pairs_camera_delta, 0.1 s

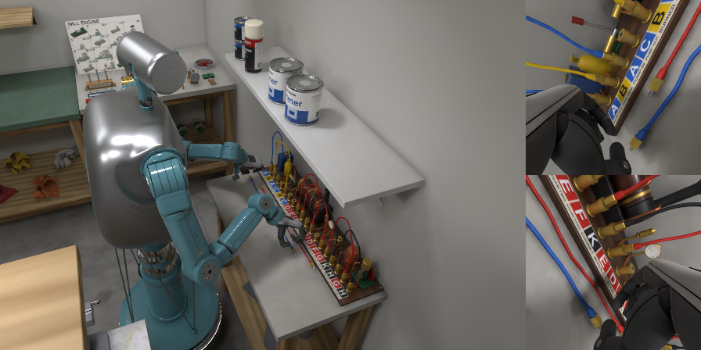R 109 253 1406, 13 95 29, 93 -22 30, 9, tips 17 30 106, 18 64 108, 6 44 74. L -53 -11 1703, -18 43 88, -93 22 -29, 5, tips 17 -33 106, 18 -61 108, 7 -43 74. Base. Camera 1131, 3 -76 -65

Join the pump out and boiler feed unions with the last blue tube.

R: position x=+0 y=+14 z=+17 grip=-1 thumb thumb_x=+0 thumb_y=+0 thumb_z=+0 index index_x=+0 index_y=+0 index_z=+0 middle middle_x=+0 middle_y=+0 middle_z=+0 | L: position x=+2 y=+24 z=+9 rotation rx=-0.1 ry=+1.6 rz=+1.4 grip=+5 thumb thumb_x=+0 thumb_y=+3 thumb_z=+0 index index_x=-1 index_y=-3 index_z=+0 middle middle_x=+0 middle_y=+0 middle_z=+0 | base forward=+0 left=+0 turn_left=+0.0
